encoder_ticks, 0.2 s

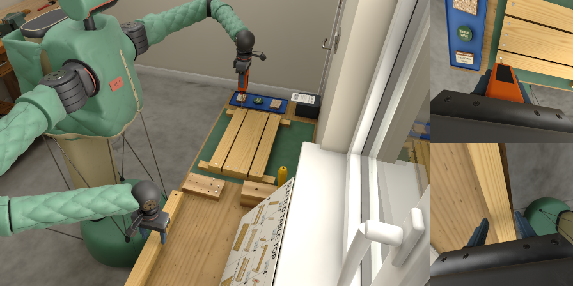R joints 100 89 -116 131 -101 77 -50, 502 -481 51, 0 0 -100, -100 -5 0, 57. L joints 96 72 -93 130 91 -90 57, 578 345 198, 2 0 -100, 0 -100 0, 42. Torso joints 599. Base. Camera 904 -1048 1009, -24 73 -64, 95 32 0
3181,3062,724,3534,896,2924,1479,57,3135,2871,985,3527,3087,1028,2701,42,599,0,0,2048

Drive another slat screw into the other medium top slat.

3168,3058,719,3530,884,2909,1482,57,3154,2874,1008,3523,3117,1000,2694,32,600,0,0,2048
